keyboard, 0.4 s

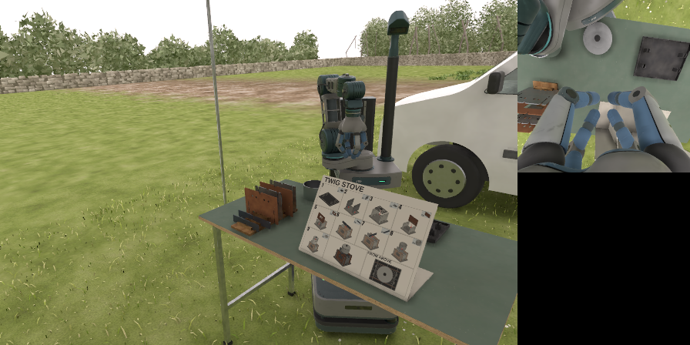R 372 396 1366, 0 100 0, 12 0 -99, 26, tips 0 -23 157, 23 0 157, 0 22 157, -23 0 157. Base. Camera 1479, -2 32 95, 100 5 0

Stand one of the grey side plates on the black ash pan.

> a93 f33 w12 e2
